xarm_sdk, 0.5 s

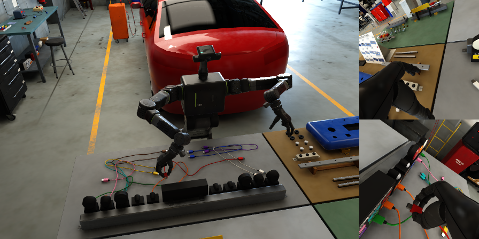R 577 -339 129, 13 0 -99, 2 -100 0, 12, tips 15 33 124, 24 60 125, 6 61 125, -10 43 56, -22 41 51. L 441 369 215, 8 -11 -99, -77 -64 0, 96, tips 15 12 123, 24 -105 124, 6 -106 125, -10 -40 66, -21 -39 60. Base. Camera 1666 -402 1191, -83 12 -55, 16 99 -3
right.set_servo_cartesian([577.0, -338.6, 129.4, 179.9, -7.4, 0.9])
right.set_gripper_position(109)
right.move_thumb(14.7, 33.2, 124.1)
right.move_index(24.1, 60.4, 125.2)
right.move_middle(6.0, 60.7, 125.1)
right.move_ring(-9.8, 42.7, 56.2)
right.move_little(-21.8, 41.3, 51.1)
left.set_servo_cartesian([440.9, 369.3, 215.3, 179.8, -7.7, -50.0])
left.set_gripper_position(850)
left.move_thumb(15.1, 12.3, 123.0)
left.move_index(24.0, -105.4, 124.3)
left.move_middle(6.1, -106.2, 125.3)
left.move_ring(-9.8, -40.3, 66.0)
left.move_little(-21.3, -39.1, 59.5)
base.move(0.0, 0.0, 0.0)

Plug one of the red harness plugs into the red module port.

right.set_servo_cartesian([610.1, -343.1, 101.1, 179.2, -7.5, 1.7])
right.set_gripper_position(0)
right.move_thumb(17.9, 58.8, 114.1)
right.move_index(21.9, 48.2, 121.1)
right.move_middle(5.5, 48.7, 119.6)
right.move_ring(-9.9, 42.4, 56.7)
right.move_little(-21.3, 41.1, 51.2)
left.set_servo_cartesian([441.0, 369.8, 215.1, 179.8, -7.7, -50.0])
left.move_thumb(15.0, 12.0, 123.1)
left.move_index(23.6, -105.5, 124.3)
left.move_ring(-10.0, -40.3, 66.3)
left.move_little(-21.0, -39.2, 59.4)
